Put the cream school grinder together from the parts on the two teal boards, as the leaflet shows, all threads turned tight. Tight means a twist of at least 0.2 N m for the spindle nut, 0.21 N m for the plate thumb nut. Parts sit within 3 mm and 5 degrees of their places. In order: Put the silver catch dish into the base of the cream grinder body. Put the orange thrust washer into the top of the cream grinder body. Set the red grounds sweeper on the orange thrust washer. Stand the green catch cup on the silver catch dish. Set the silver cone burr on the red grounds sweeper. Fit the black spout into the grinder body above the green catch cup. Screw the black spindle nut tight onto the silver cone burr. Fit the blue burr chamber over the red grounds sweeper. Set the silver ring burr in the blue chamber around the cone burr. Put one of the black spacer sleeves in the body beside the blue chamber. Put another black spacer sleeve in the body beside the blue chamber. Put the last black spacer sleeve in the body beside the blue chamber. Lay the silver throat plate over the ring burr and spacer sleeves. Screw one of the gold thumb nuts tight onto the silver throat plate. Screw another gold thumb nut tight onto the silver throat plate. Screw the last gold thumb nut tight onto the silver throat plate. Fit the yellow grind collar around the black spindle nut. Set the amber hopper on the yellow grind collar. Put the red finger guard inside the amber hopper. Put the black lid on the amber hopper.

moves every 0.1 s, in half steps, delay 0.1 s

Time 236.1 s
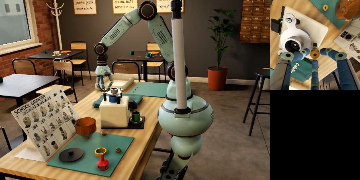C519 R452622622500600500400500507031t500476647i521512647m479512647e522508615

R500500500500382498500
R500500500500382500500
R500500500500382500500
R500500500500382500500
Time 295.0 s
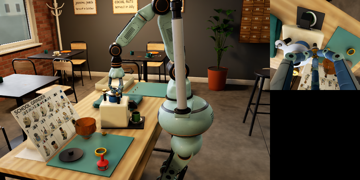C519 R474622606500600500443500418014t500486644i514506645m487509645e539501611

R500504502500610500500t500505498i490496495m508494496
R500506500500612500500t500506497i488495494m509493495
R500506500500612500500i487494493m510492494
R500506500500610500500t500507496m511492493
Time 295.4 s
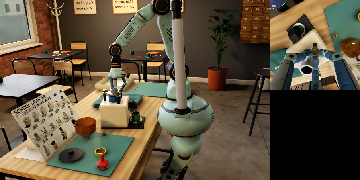C519 R474622607500600500403500476014t500486644i514506645m487509645e539501611

R500506500500604500500i486494492
R500504500500564500500t500504498i491497495m507494496
R502504500500524500500t500496501i500502499m498499500
Rt500491502i506506501m492502501
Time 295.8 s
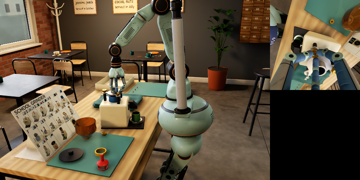C519 R474622607500600500406500535014t500486644i515505645m488510645e539501611

Rt500489503i507507502m490502502
Rt500489503i508507502m490503502
Rt500496501i504503501m496502501
Ri501501500
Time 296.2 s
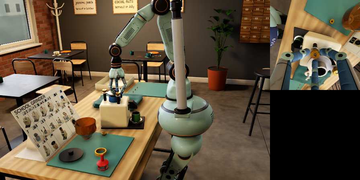C519 R474623607501600500406500535034t500475647i522513647m478512647e538501611

R498500500500494500500t500501500m501500500
R500498500500458500500
R500496500500420500500
R500496500500404500500
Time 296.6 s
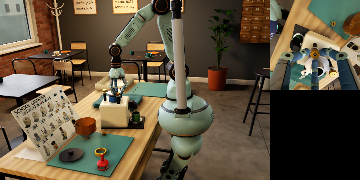C519 R474622607500600500400500504032t500476647i521513647m479512646e539501611

R500500500500402500500
R500500500500400500500
R500500500500400500500
R500500500500400500500
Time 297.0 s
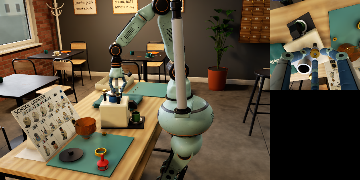C519 R474622607500600500424500435032t500476647i521513647m479512647e539501611

R500500500500400500500
R500500500500400500500
R500500500502400500500
R500500500502400500500
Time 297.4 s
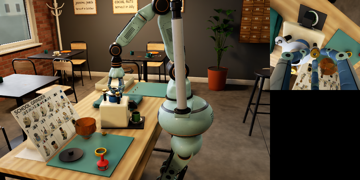C519 R474622607500600500490500401032t500476647i521513647m479512647e539501611

R500502500500408500500
R500510500500444500500
R500516500500480500500
hold
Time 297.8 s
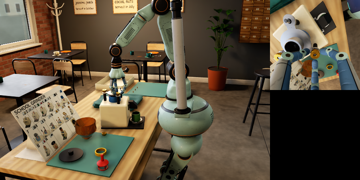C519 R474624607500600500534500406032t500476647i521513647m479512647e538502611

R500504500
hold
hold
Rt500505500i496497500m504498500
hold
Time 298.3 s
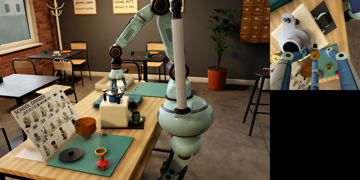C519 R474624607500600500534500406031t500477647i521512647m480512647e538502611

Rt500505500i496497500m504498500
Rt500501500i495498500m504498500
Rt500511495i488493494m512493494
Rt500520489i476486484m524486484
R500500500500504500500t500524486i472484479m528484479
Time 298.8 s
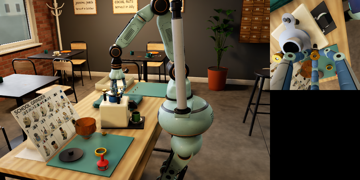C519 R474625607500600500534500406021t500481646i517509646m484509646e538502611

R500498500500522500500t500522488i474486482m526485482
R500498500500540500500t500522488i473486482m526485482
R500498500500548500500t500523487i471486480m527484480
R500498500500548500500i470488480m526482480
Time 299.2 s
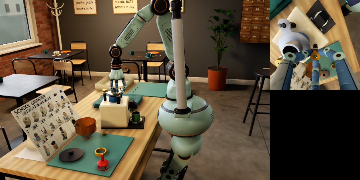C519 R474625607500600500510500400020t500482646i518506646m486511646e537502611

R502498500500550500500i469489480m525481481
R502498500500550500500
R502498500500550500500i467490479m524480481
R502498498500550500500
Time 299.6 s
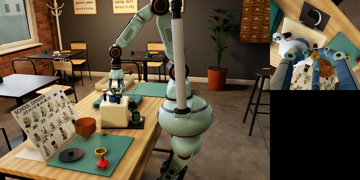C519 R473625607500600500473500404021t500482646i519506646m487511645e537502611

R502498498500550500500
R504498497500548500500i467490479m521478482
R504498497500530500500
Ri468492480m520474481
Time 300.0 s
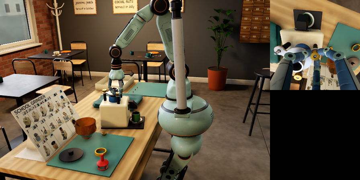C519 R474625607500600501445501417020t500482646i517505645m488514646e537502611

Ri469493481
Ri470494481m520473480
R498498500498504500500
R498498500498516500500i469495482m519472480
R498498500500526500500
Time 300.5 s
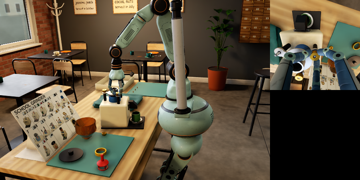C519 R474625607500600500443500418020t500482646i517505645m487513646e537502611

R498498500500532500500t501523487i469496482m518471480
R498498500500534500500
R498498502500534500500t501523488i469497483m517469480
R498498502500534500500
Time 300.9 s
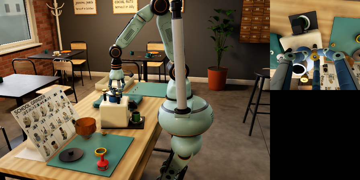C519 R474625606500600500428500431020t500482646i516505645m488514645e537502611

R498498500500536500500t501523487i469498483m517467479
R498498502500532500500t501523487i470499483m516467479
R498498502500522500500t501523487i470501484m515466479
Rt501523488m515467480
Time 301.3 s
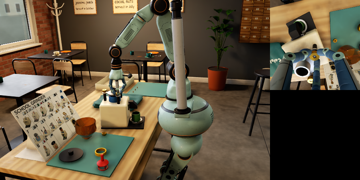C519 R474625606500600500414501449020t500481646i516505645m488514645e537502611

Rt501523487i471502485
Rt501523487
Rt501518491i477498488m513474485
Rt500506497i492499497m506493496
Rt500499500i501500500m499500500
Rt500497500i502502500m497501500
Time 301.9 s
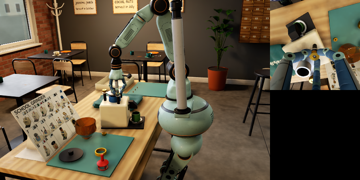C519 R474625606501600500412501452022t500480646i518505645m489515645e537502611

Rt500497500i502503500m496500500
Rm497500500
Rm498500500
hold
R502498500
